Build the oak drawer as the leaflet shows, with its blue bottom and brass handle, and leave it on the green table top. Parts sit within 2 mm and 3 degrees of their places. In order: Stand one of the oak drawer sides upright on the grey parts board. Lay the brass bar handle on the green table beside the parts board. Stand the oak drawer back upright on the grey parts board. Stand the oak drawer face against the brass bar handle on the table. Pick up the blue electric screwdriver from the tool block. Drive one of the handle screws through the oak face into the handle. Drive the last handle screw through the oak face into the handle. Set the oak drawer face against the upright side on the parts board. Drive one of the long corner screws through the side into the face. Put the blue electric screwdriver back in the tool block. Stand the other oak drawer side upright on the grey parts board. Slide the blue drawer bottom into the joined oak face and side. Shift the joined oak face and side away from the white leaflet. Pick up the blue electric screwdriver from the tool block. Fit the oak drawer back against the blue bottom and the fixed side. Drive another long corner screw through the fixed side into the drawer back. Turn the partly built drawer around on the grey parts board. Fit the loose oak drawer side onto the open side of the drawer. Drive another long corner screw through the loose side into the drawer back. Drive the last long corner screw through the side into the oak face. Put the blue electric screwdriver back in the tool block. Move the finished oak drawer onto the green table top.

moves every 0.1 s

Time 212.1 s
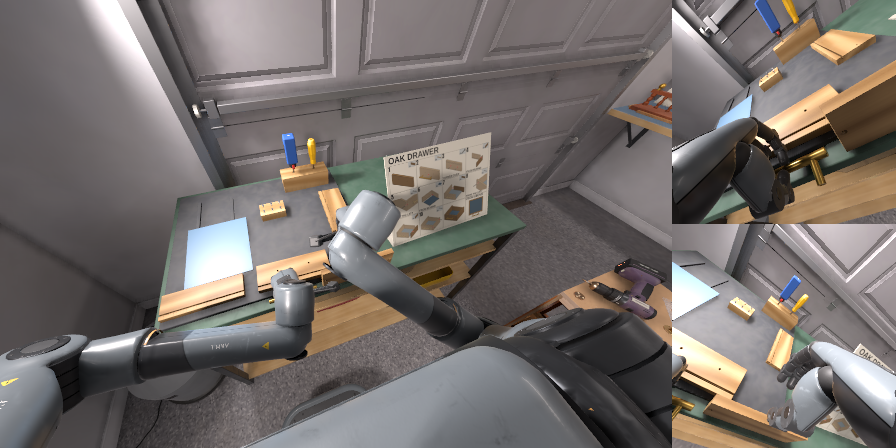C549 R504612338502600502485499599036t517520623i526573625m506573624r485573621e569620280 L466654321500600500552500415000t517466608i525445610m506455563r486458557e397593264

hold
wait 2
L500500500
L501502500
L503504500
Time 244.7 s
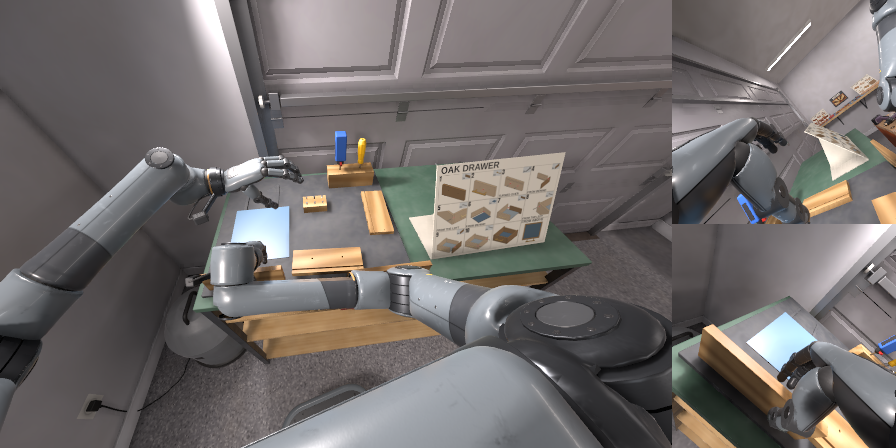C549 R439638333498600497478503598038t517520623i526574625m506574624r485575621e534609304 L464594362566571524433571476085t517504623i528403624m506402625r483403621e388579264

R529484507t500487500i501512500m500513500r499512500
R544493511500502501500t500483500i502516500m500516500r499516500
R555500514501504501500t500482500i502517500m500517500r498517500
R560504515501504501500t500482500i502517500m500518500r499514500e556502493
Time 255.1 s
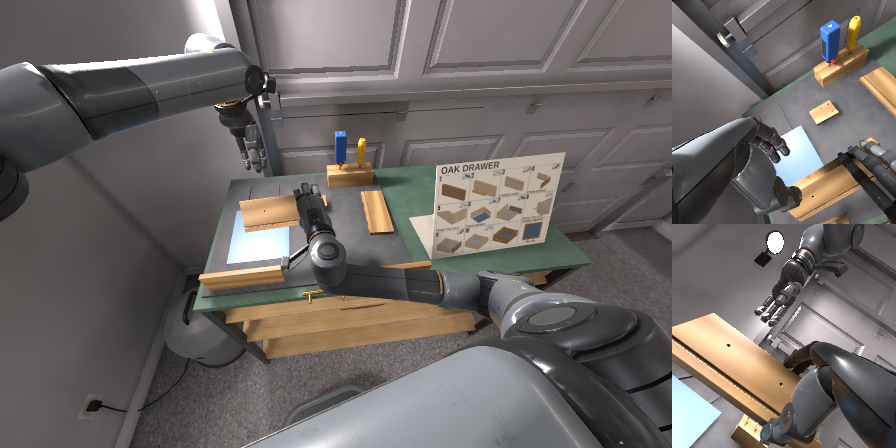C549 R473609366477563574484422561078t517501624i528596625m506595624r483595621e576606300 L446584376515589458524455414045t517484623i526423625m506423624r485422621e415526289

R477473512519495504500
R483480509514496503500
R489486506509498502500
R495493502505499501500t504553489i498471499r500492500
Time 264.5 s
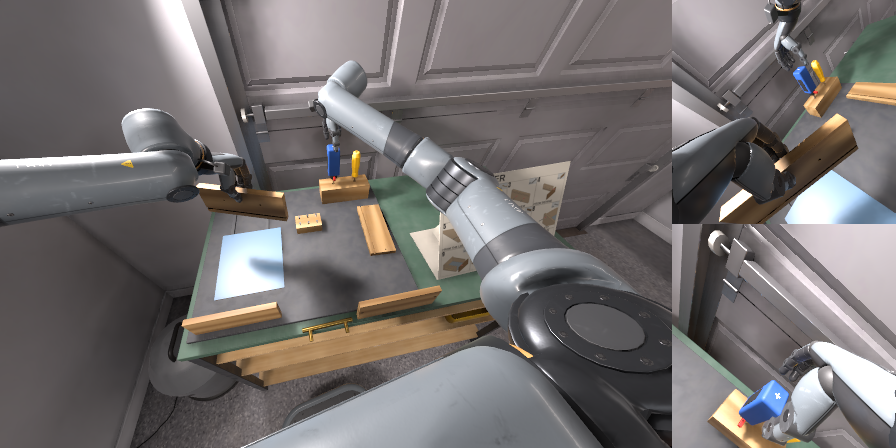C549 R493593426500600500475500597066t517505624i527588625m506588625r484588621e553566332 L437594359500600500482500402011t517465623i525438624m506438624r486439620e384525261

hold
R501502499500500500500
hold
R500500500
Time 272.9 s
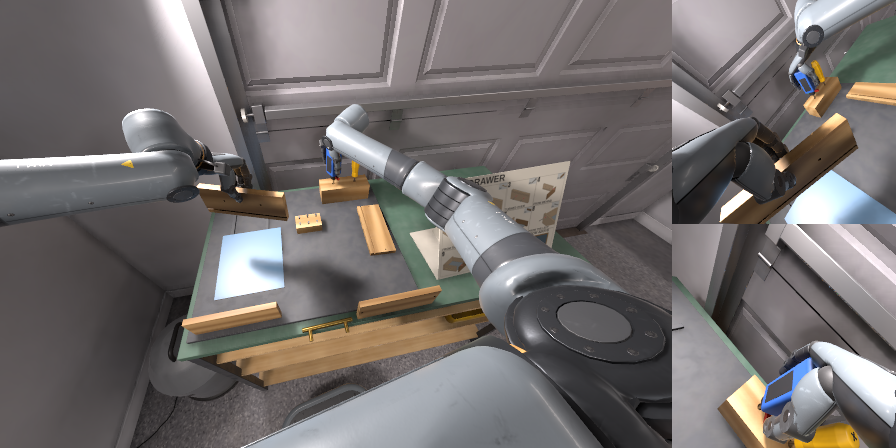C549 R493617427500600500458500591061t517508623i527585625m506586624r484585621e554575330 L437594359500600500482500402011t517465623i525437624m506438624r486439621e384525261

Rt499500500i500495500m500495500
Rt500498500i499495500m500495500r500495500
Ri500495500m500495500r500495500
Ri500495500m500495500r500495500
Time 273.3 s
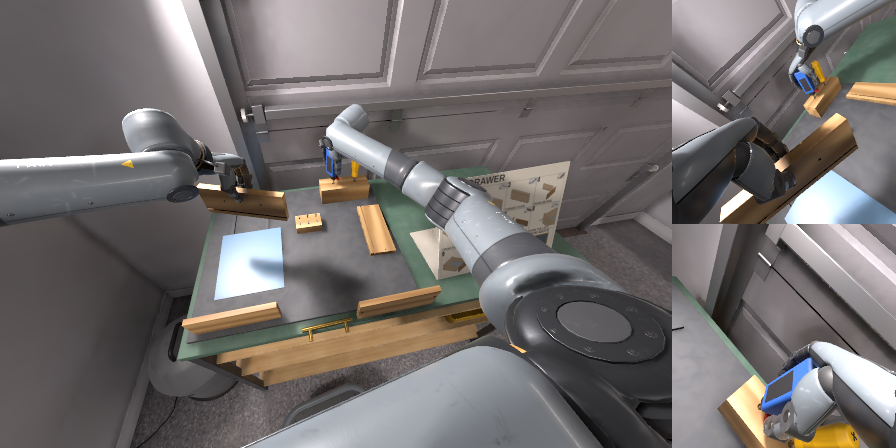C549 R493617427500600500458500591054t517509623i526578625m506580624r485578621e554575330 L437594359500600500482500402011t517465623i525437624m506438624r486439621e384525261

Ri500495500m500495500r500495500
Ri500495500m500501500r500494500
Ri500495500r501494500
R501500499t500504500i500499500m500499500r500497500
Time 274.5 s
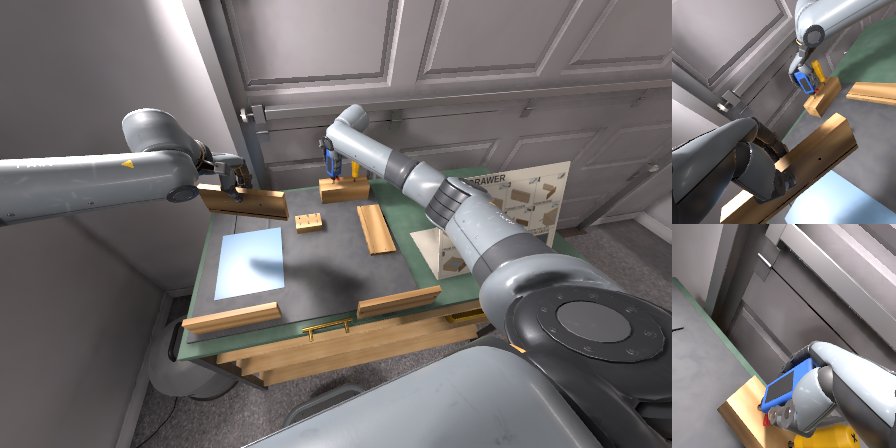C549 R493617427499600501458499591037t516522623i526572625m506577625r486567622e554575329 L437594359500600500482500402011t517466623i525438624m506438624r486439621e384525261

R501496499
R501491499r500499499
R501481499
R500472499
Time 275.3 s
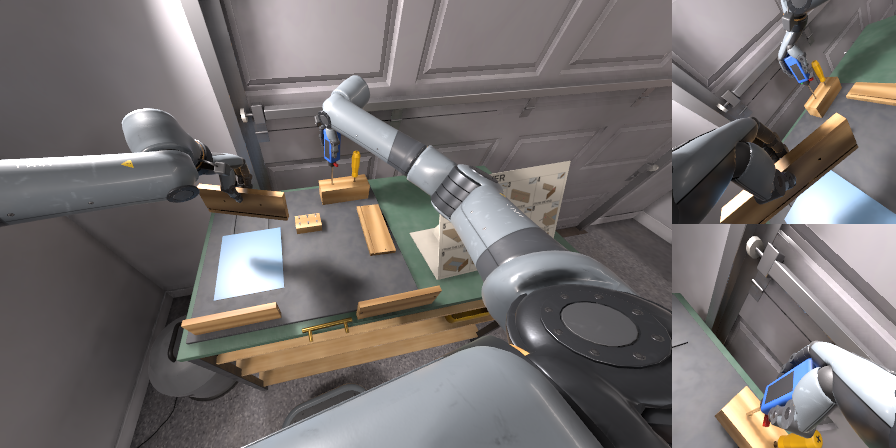C549 R490599422500600500457500590037t516521623i526572625m506577625r486567621e556569331 L437594358500600500482500402011t517466623i525438624m506438624r486439621e384525261

R480481460499497499500e515500497
R478491452498496500500e516506495
R477499450499495500500 Lt506459476r500506498
R480503455500494499500
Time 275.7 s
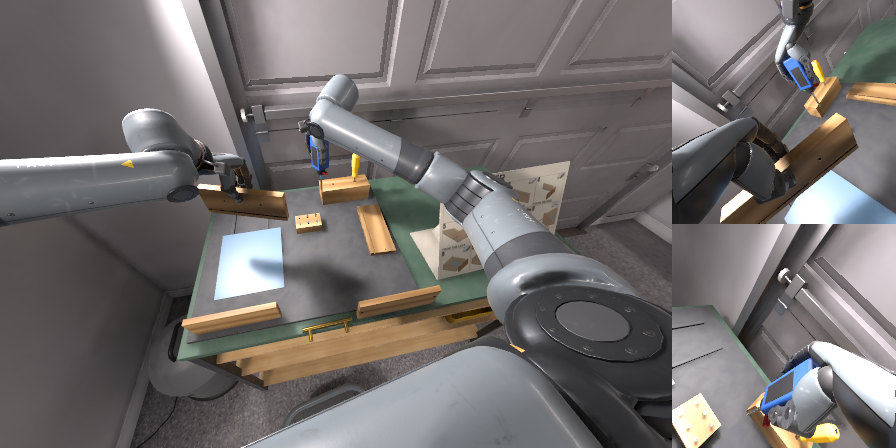C549 R481596403501600500451500587037t516521623i526572625m506577625r486567621e562571329 L437594359500600500482500402011t517466623i525438624m506438624r486439621e384525261

R485504466
R491503478501497499500
R496502489
Rt508543482m500479493
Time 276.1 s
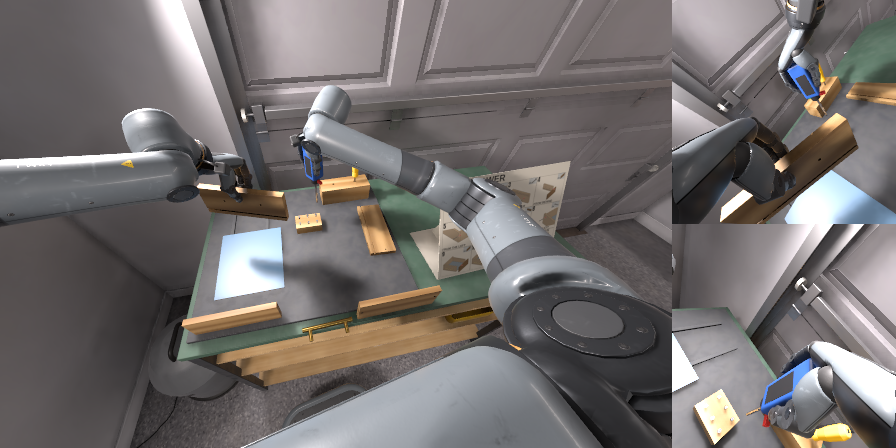C549 R478597395502600502448500585037t516521623i526572625m506577625r486567621e564574328 L437594359500600500482500402011t517466623i525438624m506438624r486439621e384525261

hold
hold
hold
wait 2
Rr500501501
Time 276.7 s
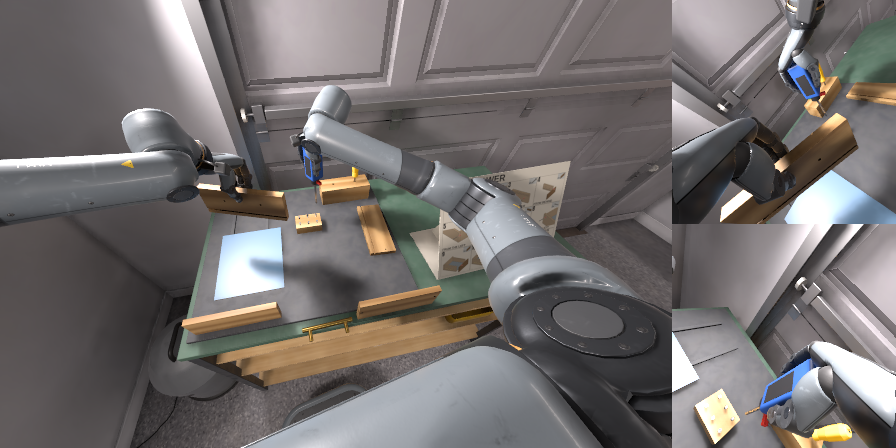C549 R478598395502600501448500585037t518521623i526572625m506576625r486567621e564574328 L437594358500600500482500402011t517466623i525438624m506438624r486439621e384525261

hold
R499499499
R498502496
R496506492501500499500
R494512488502500498500
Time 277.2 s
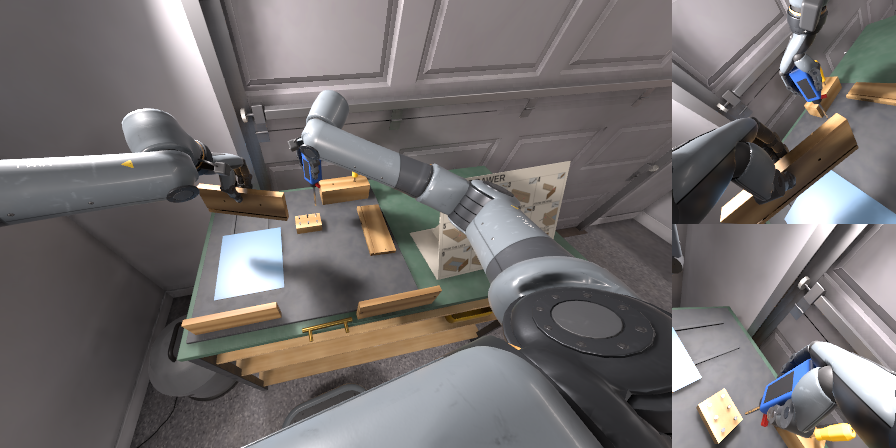C549 R477600393503600502448500585037t518521623i526572625m506576625r486567622e564575327 L437594358500600500482500402011t517466623i525438624m506438624r486439621e384525261

R493514487502500497500
R495514489
R497512493
R499510496
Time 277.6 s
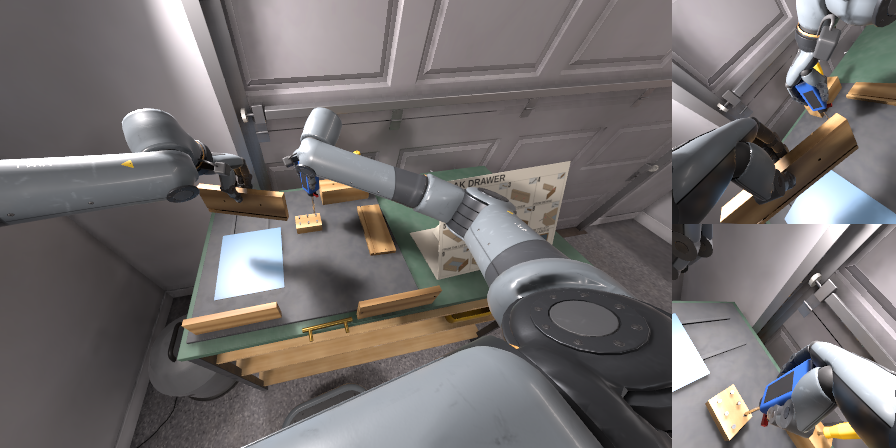C549 R475606390506600503448500586037t518521623i526572625m506576625r486567622e564578326 L437594358500600500482500402011t517466623i525438624m506438624r486439621e384525261

R500508498
R500505499
R500503500
R500501500t505543482
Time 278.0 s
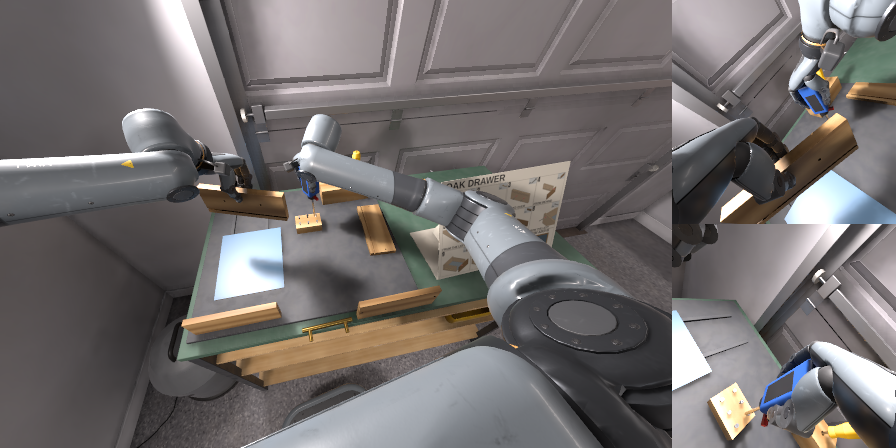C549 R475609390505600503448500585037t518521623i526572625m506576625r486567622e564579326 L437594358500600500482500402011t517466623i525438624m506438624r486439621e384525261

R500500500
R499499499
hold
R500498498
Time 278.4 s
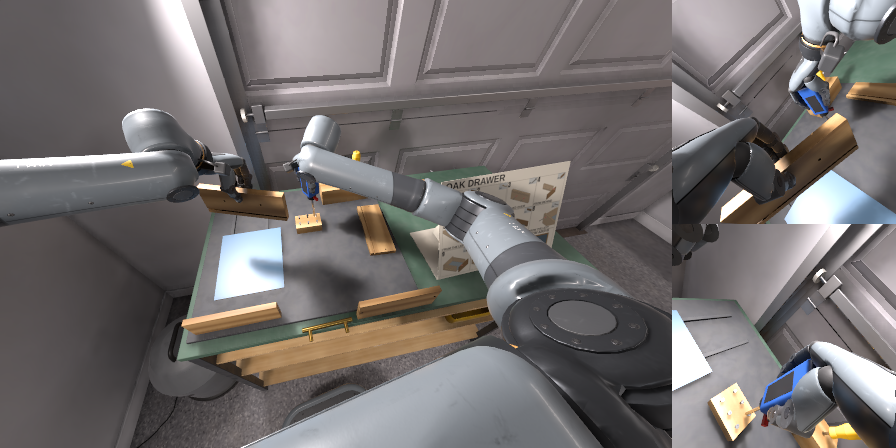C549 R475609390505600503448500585037t517521623i526572625m506576625r486567622e564580326 L437594358500600500482500402011t517466623i525438624m506438624r486439621e384525261

R501498497
hold
R502498499
R502498500
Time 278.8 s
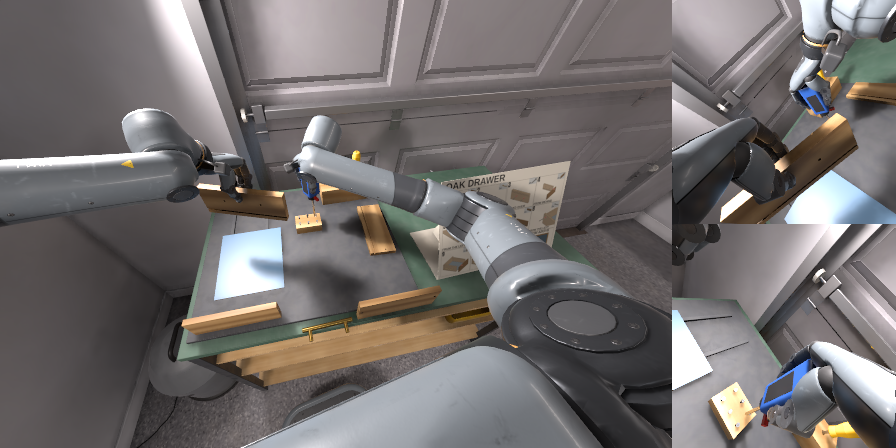C549 R475609389505600503448500586037t517521623i526572625m506576625r486567622e564580325 L437594358500600500482500402011t517466623i525438624m506438624r486439621e384525261

R502498501
R500498501
R499498501
hold
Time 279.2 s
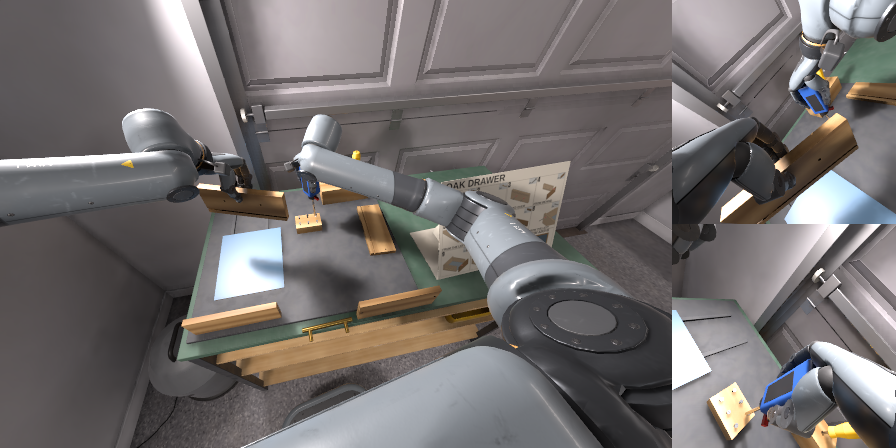C549 R475609390505600503448500586037t517521623i526572625m506576625r486567622e564579326 L437594358500600500482500402011t517466623i525438624m506438624r486439621e384525261

R499499499
R500499498
hold
hold
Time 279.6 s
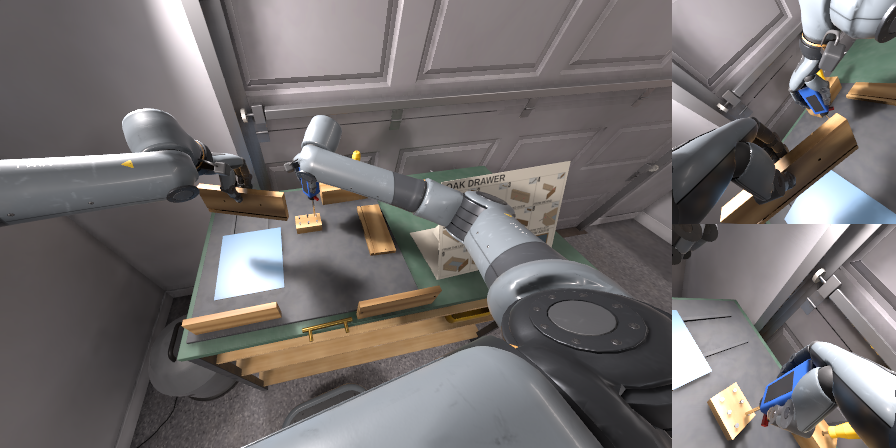C549 R475609390505600503448500585037t517521623i526572625m506576625r486567622e564580326 L437594359500600500482500402011t517466623i525438624m506438624r486439621e384525261

hold
R500497499
R500494499
R500489499
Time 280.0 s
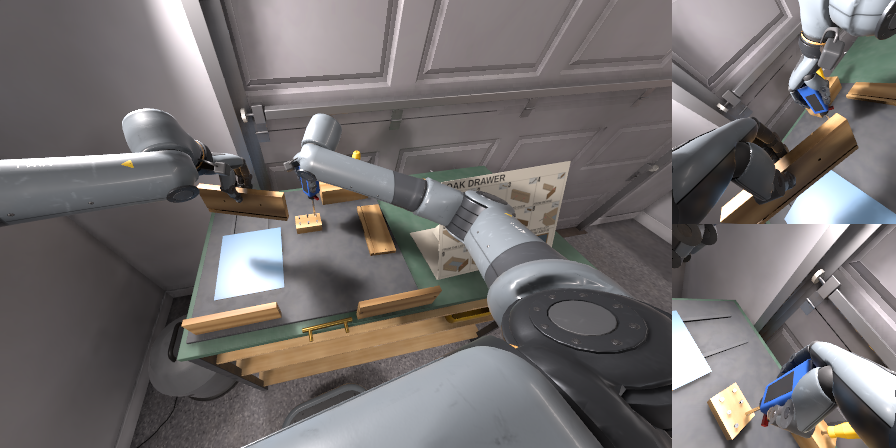C549 R475608390506600503448500586037t517521623i526572625m506576625r486567622e564579326 L437594358500600500482500402011t517466623i525438624m506438624r486439621e384525261

R500484499
R500477498
R501471496e500487505
R501463493e501483506
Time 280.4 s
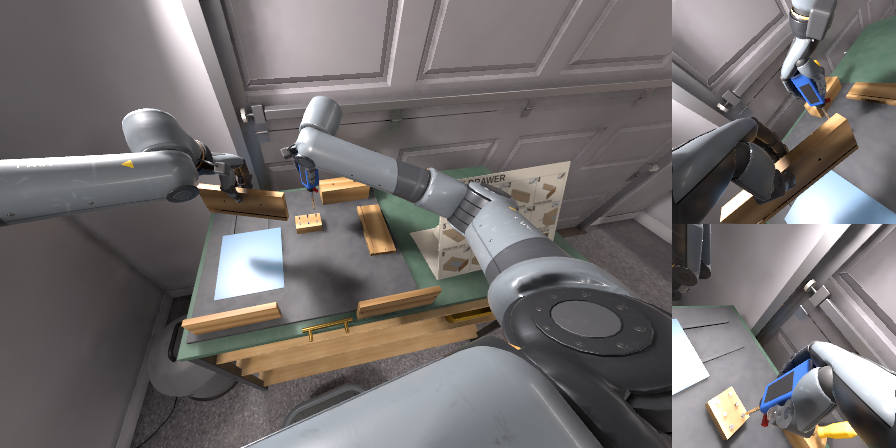C549 R475598389505600503448500585037t517521623i526572625m506576625r486567622e564576327 L437594358500600500482500402011t517466623i525438624m506438624r486439621e384525261

R502460491 Lt507459477m500515494
R502466491
R501476493
R501487497
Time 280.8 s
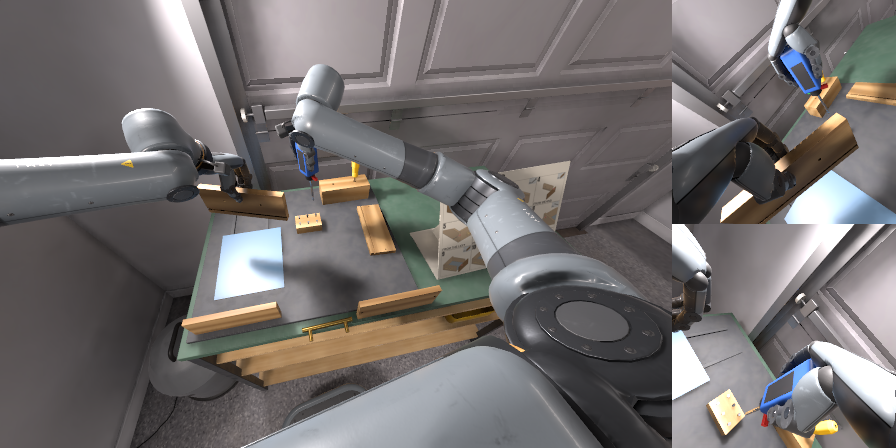C549 R476586386505600503448500585037t517521623i526572625m506576625r486567622e564570329 L437594359500600500482500402011t517466623i525438624m506438625r486439621e384525261

R500495499
hold
hold
R501501501
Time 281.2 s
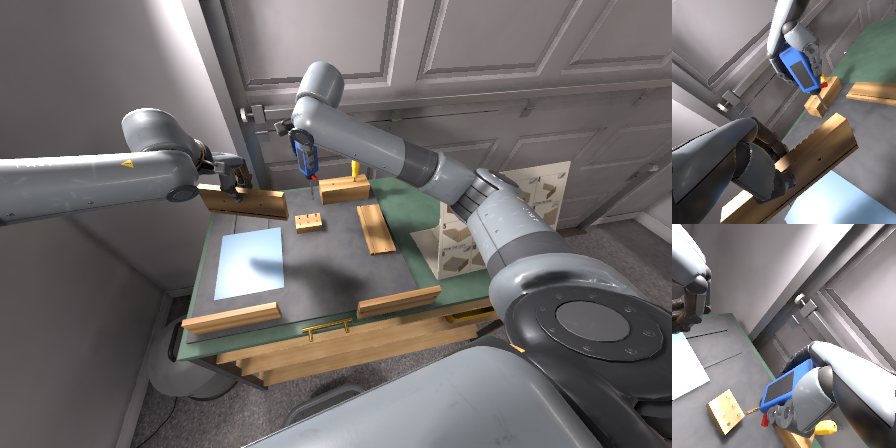C549 R476586386506600503448500585037t517521623i526572625m506576625r486567622e564570329 L437594358500600500482500402011t517466623i525438624m506438625r486439621e384525261

R501503503
R501507506t504543482m500479492r500499499
R501511509
R502514511500500501500
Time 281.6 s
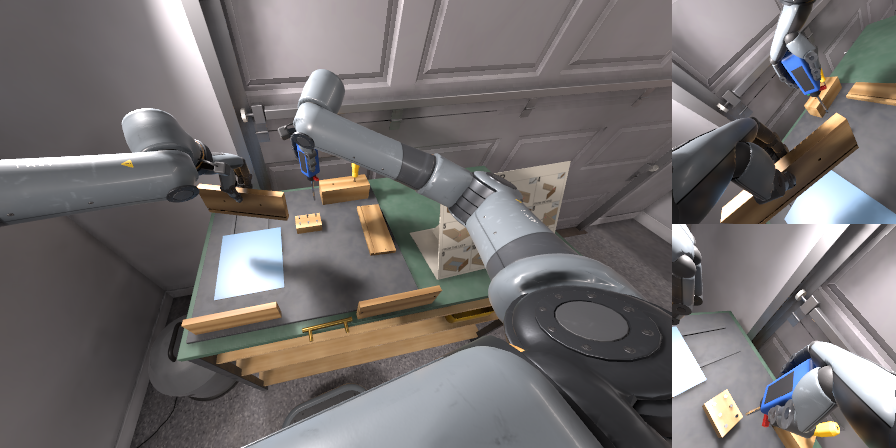C549 R476590389505600503448500585037t516521623i526571625m506576625r486567621e564571329 L437594358500600500482500402011t517466623i525438624m506438625r486439621e384525261

R502515512
R502514511500500501500
R501512509500500501500
R501509506
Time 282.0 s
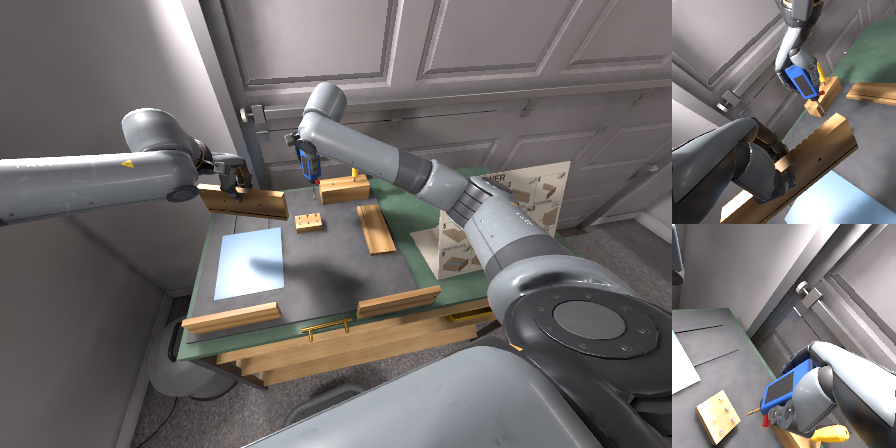C549 R477596394504600502448500585037t516521623i526571625m506576625r486567621e563573328 L437594358500600500482500402011t517466623i525438624m506438625r486439621e384525261

R501505504
hold
R500499500
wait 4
Rt507543482r499500500
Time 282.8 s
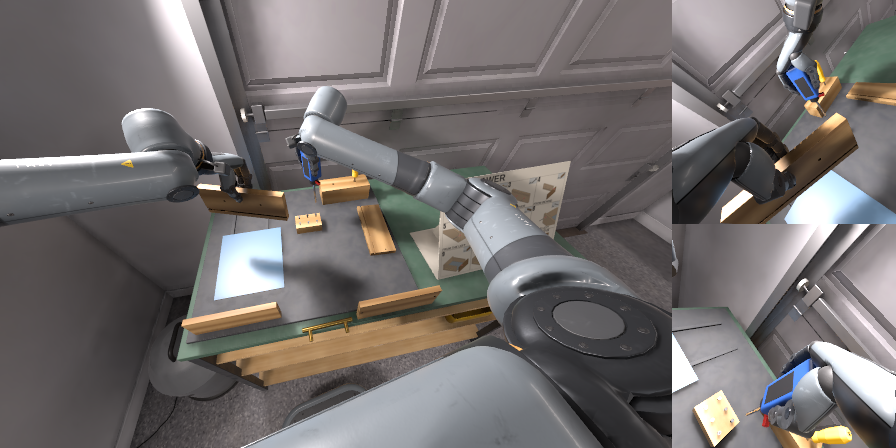C549 R477598395504600503448500585037t516521623i526571625m506576625r486567621e563574328 L437594358500600500482500402011t517466623i525438624m506438625r486439621e384525261

hold
hold
R499502496
R498506493
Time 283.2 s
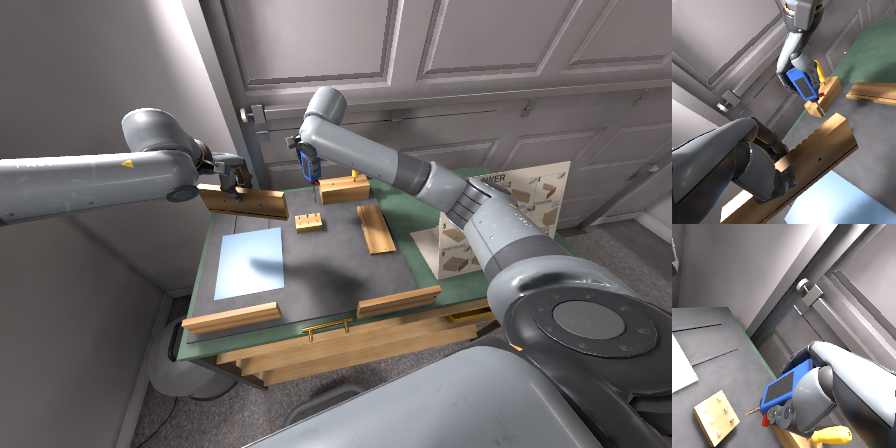C549 R477598395504600503448500585037t517521623i526571625m506576625r486567621e563574328 L437594358500600500482500402011t517466623i525438624m506438625r486439621e384525261

R496511489501500499500
R496514487502500498500
R497515489
R498513493
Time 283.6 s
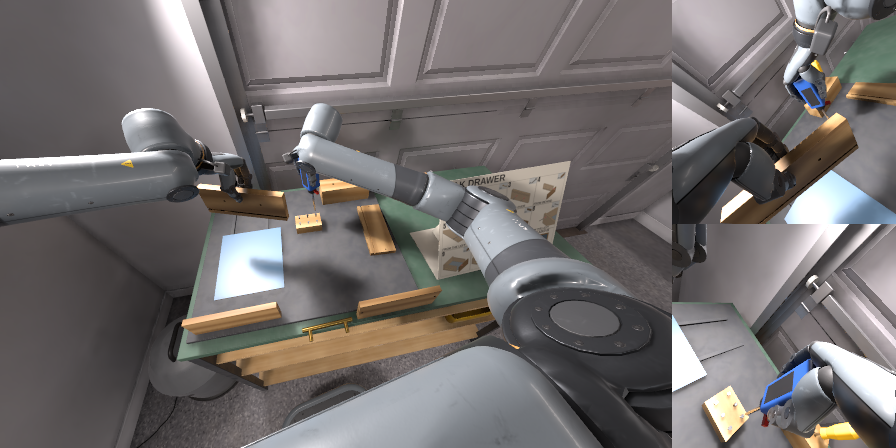C549 R475604390506600504448499586037t517521623i526571625m506576625r486567621e564578326 L437594358500600500482500402011t517466623i525438624m506438625r486439621e384525261

R499509496
R500508498
R499505499
R499503499
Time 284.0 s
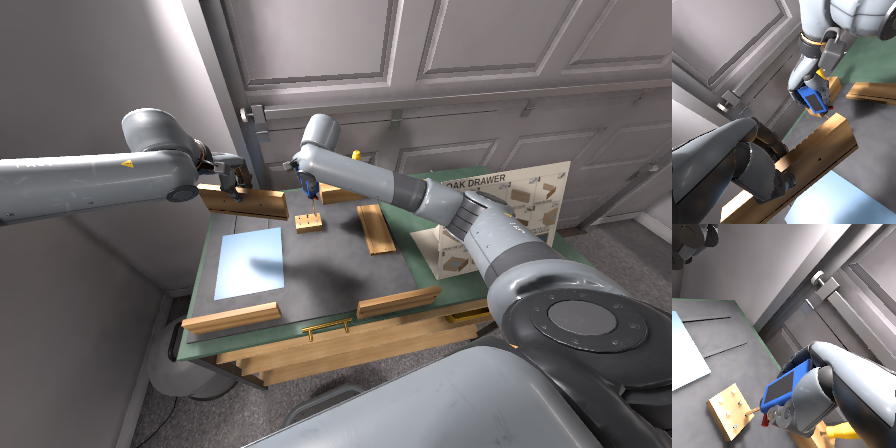C549 R475608390506600504448499586037t517521623i526571625m506576625r486567621e564580326 L437594358500600500482500402011t517466623i525438624m506438625r486439621e384525261

R499501499
R500500498
hold
R502498498
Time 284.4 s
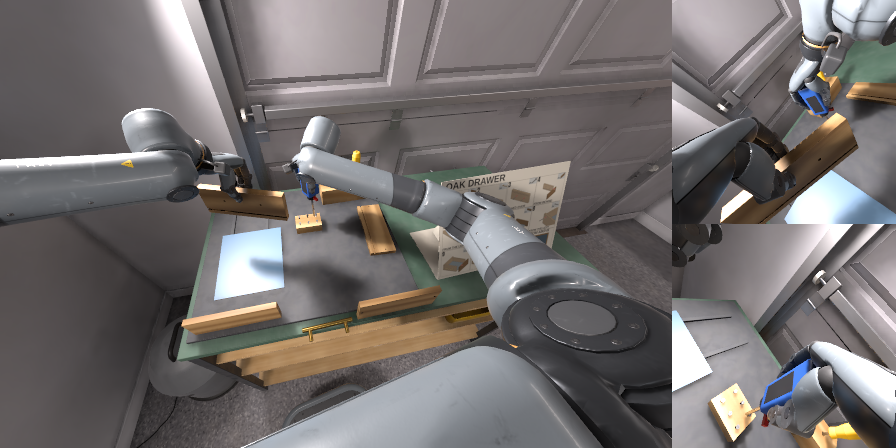C549 R475609389505600504448499586037t517521623i526571625m506576625r486567621e564580325 L437594358500600500482500402011t517466623i525438624m506438625r486439621e384525261

R502498499
R502498500
R501499501
R500499502
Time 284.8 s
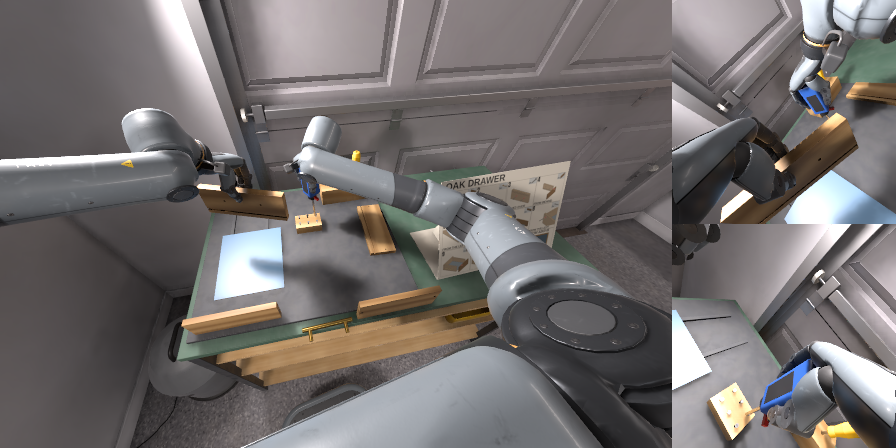C549 R475609390505600504448499586037t517521623i526571625m506576625r486567621e564580325 L437594358500600500482500402011t517466623i525438624m506438625r486439621e384525261

hold
R498498500
R498498498
hold
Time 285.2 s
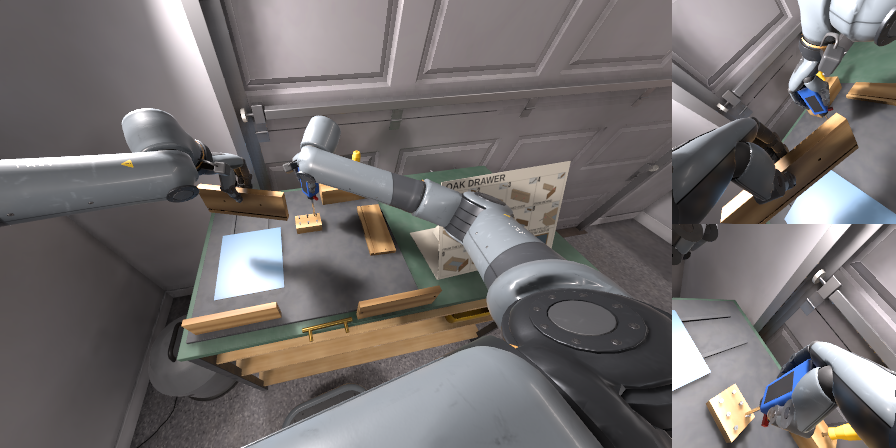C549 R475609390505600504448499586037t517521623i526571625m506576625r486567621e564580325 L437594358500600500482500402011t517466623i525438624m506438625r486439621e384525261

R500498498
hold
R501498499
R502499499
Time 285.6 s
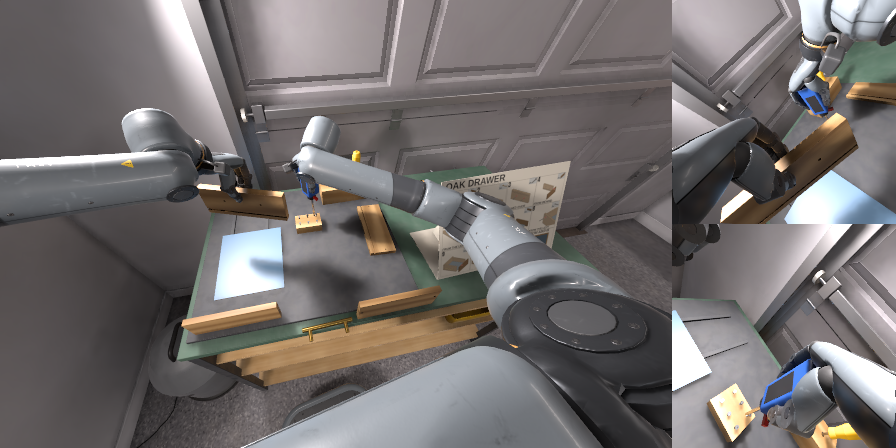C549 R475609390506600504448499586037t517521623i526571625m506576625r486567621e564580325 L437594358500600500482500402011t517466623i525438624m506438625r486439621e384525261

hold
hold
hold
R500496499r499501501
R500494499
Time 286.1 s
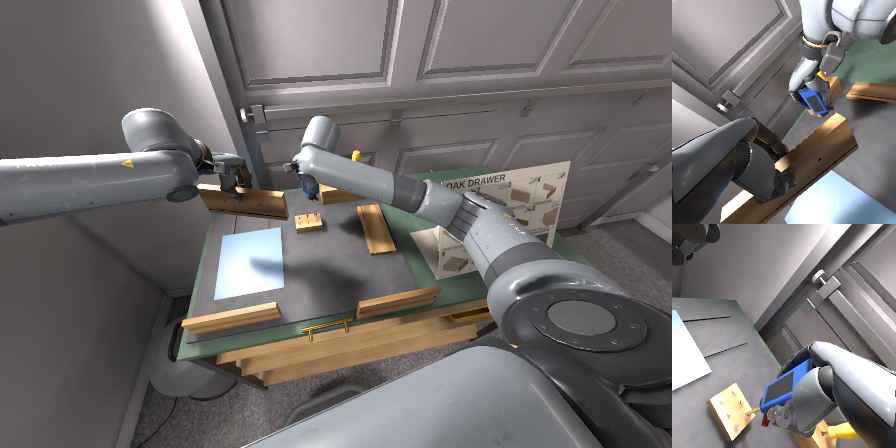C549 R475609390505600504448499586037t517521623i526572625m506576625r486568622e564580325 L437594358500600500482500402011t517466623i525438624m506438625r486439621e384525261

R500489499
R500484499e500491504
R500477498e500488505
R501470497
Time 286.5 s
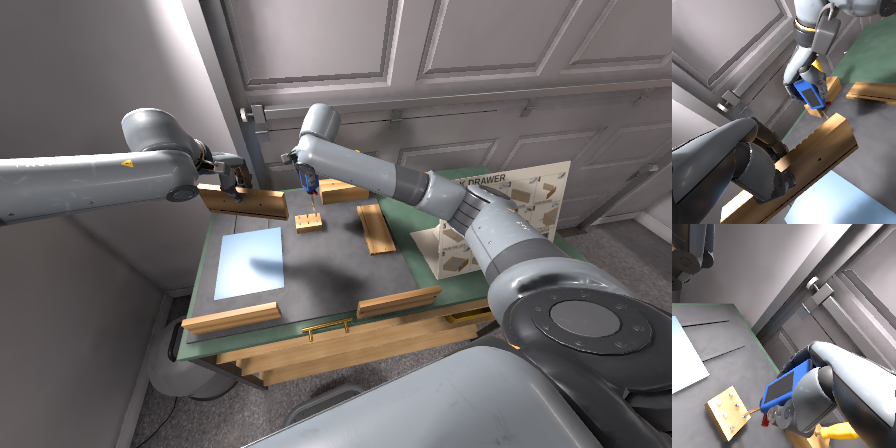C549 R475603389505600504448499586037t517521623i526572625m506576625r486568622e564577327 L437594358500600500482500402011t517466623i525438624m506438625r486439621e384525261

R501463493
R502460491
R502467491
R501477493
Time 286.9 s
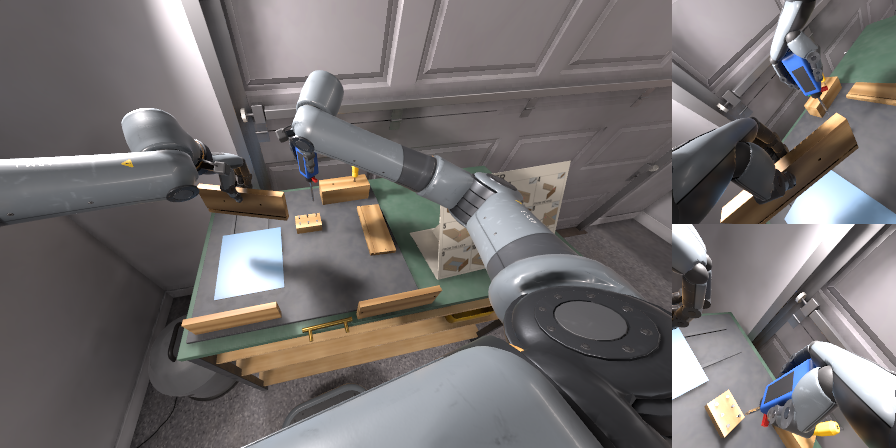C549 R476588386505600504448499585037t517521623i526572625m506576625r486568622e564572329 L437593359500600500482500402011t517466623i525438624m506438625r486439621e384525261

R500487497r499499500
R500494499
hold
Lt507460478m500515493r500507498
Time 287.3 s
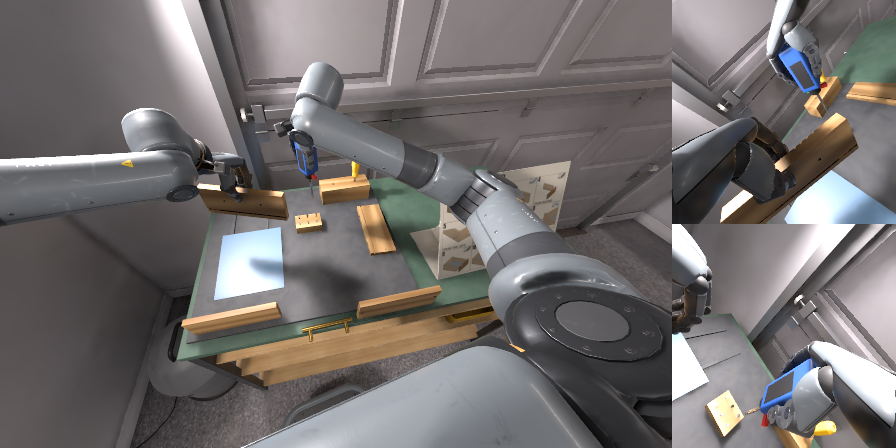C549 R476585386506600504448499585037t517521623i526571625m506576625r486568622e564571329 L437594358500600500482500402011t517466623i525438624m506438625r486439621e384525261

hold
R501501501
R501504503
R501508506500500501500
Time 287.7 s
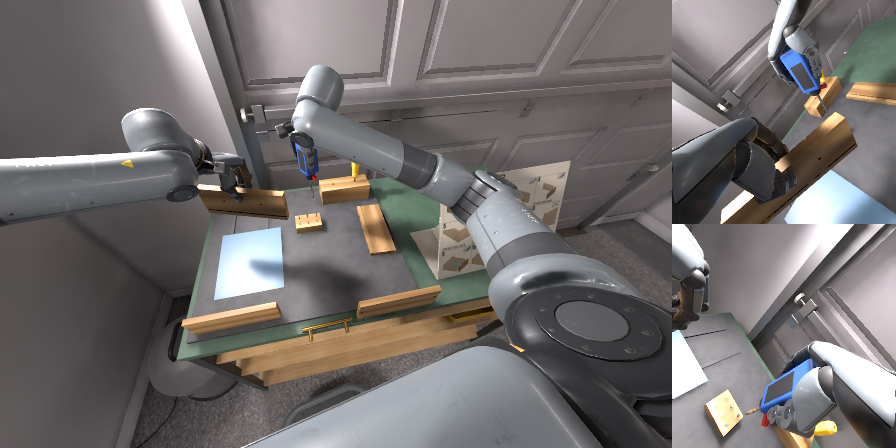C549 R476587387506600504448499586037t517521623i526571625m506576625r486568622e564571329 L437593359500600500482500402011t518466623i525438624m506439625r486440621e384525261

R501510509499500501500
R502513511499500501500
R502515512500500502500
R502515511500500502500
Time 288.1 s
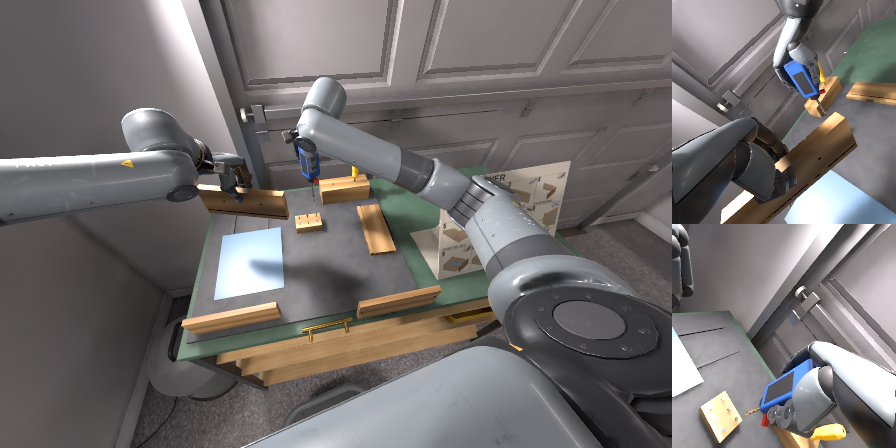C549 R476594392503600503448499586037t517521623i526572625m506576625r486568622e564573328 L437594358500600500482500402011t518466623i525438624m506439625r486440621e384525261

R502512510499500501500
R501507507
R501504504
R501501501
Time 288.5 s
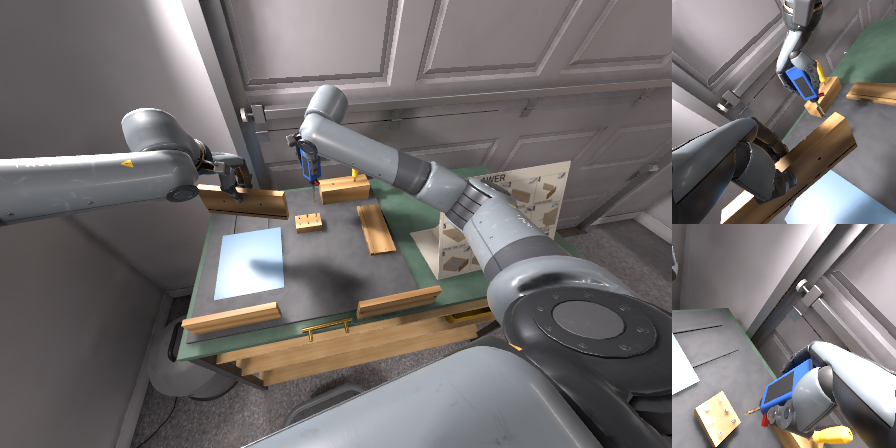C549 R477597395503600502448500586037t517521623i526572625m506576625r486568622e563574328 L437594358500600500482500402011t518466623i525438624m506439625r486440621e384525261

hold
hold
hold
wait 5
R499502496501500500500
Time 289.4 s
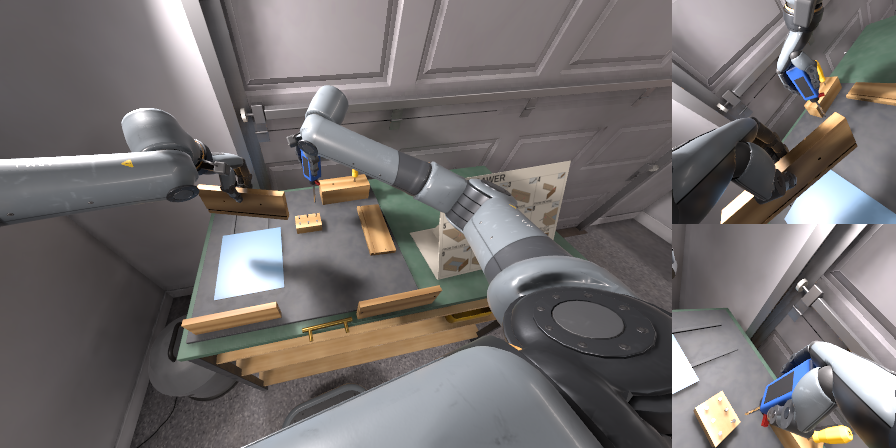C549 R477597395503600502448500586037t517521623i526572625m506576625r486568622e563575328 L437594358500600500482500402011t518466623i525438624m506439625r486440621e384525261

R498507492
R497512488502500499500
R497515486502500498500
R498514488502500498500e504504497
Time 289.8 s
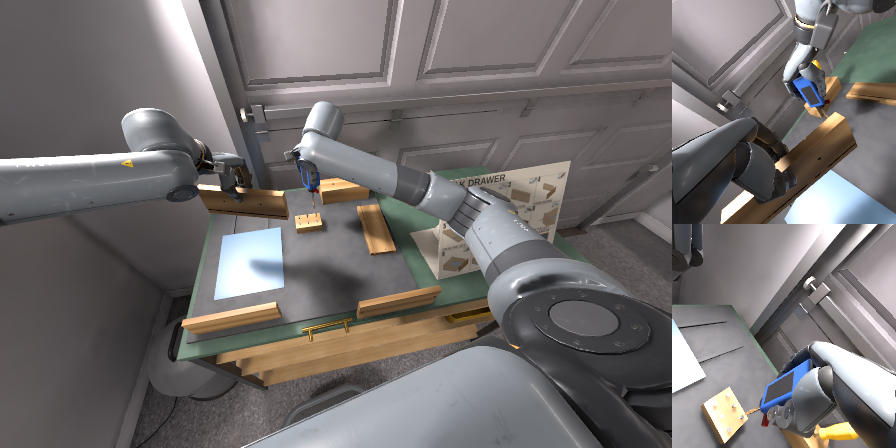C549 R476602391504600504448498586037t517521623i526572625m506576625r486568622e564578326 L437594358500600500482500402011t518466623i525438624m506439625r486440621e384525261

R499513492
R500510496
R500508498
R500505499
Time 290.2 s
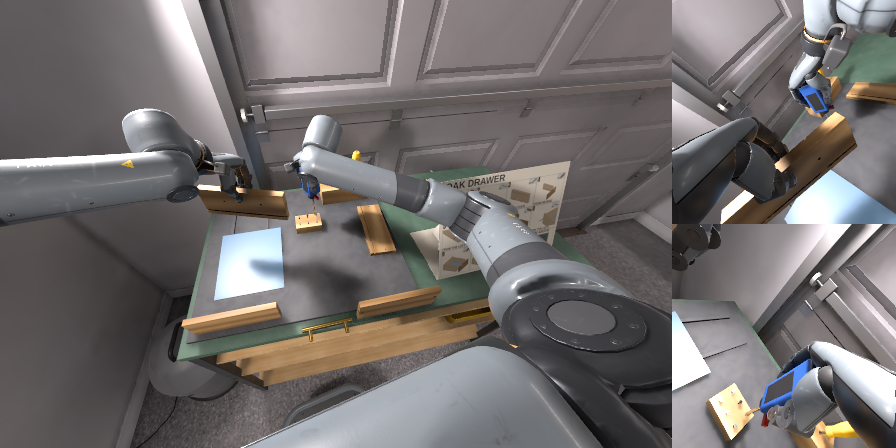C549 R476608389505600505448498586037t517521623i526572625m506576625r486568622e565579325 L437594358500600500482500402011t518466623i525438624m506439625r486440621e384525261

R500503499
R500501498
R501500498
R502499499
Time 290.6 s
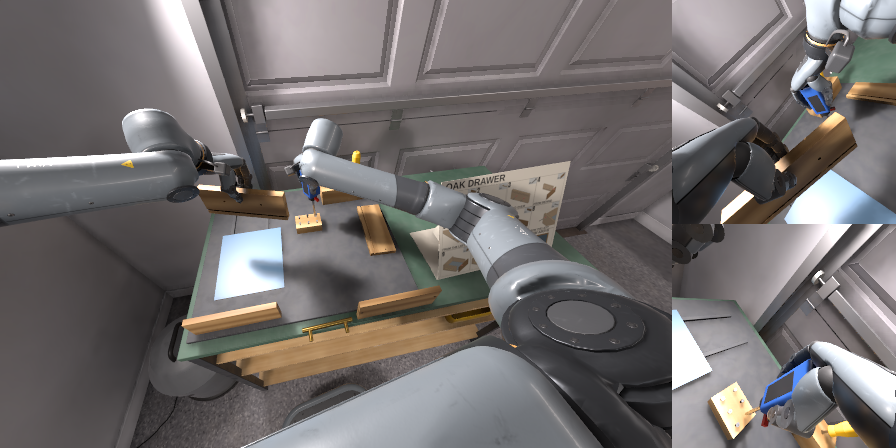C549 R476609389505600505448498586037t517521623i526572625m506576625r486568622e566580325 L437594358500600500482500402011t518466623i525438624m506439625r486440621e384525261

R502498501
R500498501 Lt505460478m500515492
R499498501
R498498500
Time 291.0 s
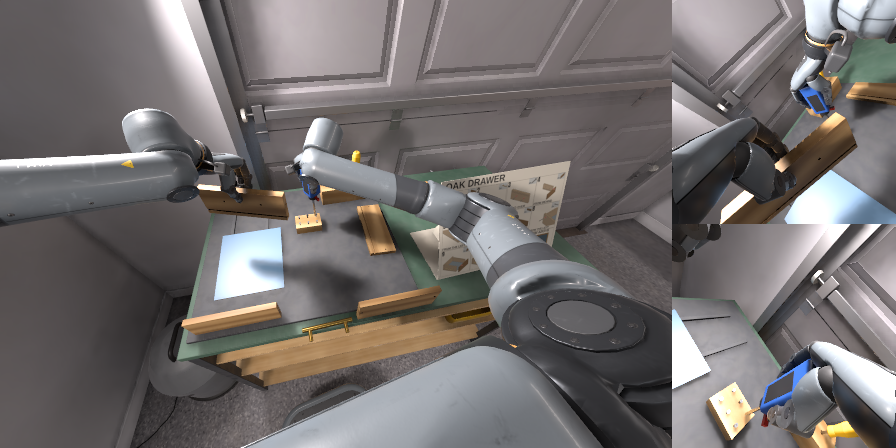C549 R476609389505600505448498586037t517521623i526571625m506576625r486568622e565580325 L437594358500600500482500402011t517466623i525438624m506439624r486440621e384525261

R498498499
R498498498
R499498497
R501499497
